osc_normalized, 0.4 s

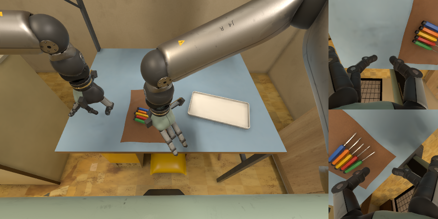R 387 8 66, 3 -2 -100, -77 -64 -1, 49, tips 0 -40 139, 23 102 129, 0 26 131, -23 102 129. L 450 242 101, 0 -1 -100, -5 -100 1, 28, tips 0 24 145, 23 -103 129, 0 -22 147, -23 -103 129. Base. Camera 127 1 577, 57 -1 -82, -1 -100 0

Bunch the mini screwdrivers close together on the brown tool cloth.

[0.054, 0.033, -0.011, 0.004, 0.022, -0.371, 0.58, 0.000, 0.068, -0.033, 0.000, 0.000, 0.000, 0.000, -0.037, 0.002, 0.000, 0.000, 0.000, 0.000, 0.000, 0.000, 0.000, 0.000, 0.000, 0.55, 0.000, 0.000, 0.000, 0.000, 0.000, 0.000, 0.000, 0.000, 0.000, 0.000, 0.000, 0.000, 0.000, 0.000, 0.000]
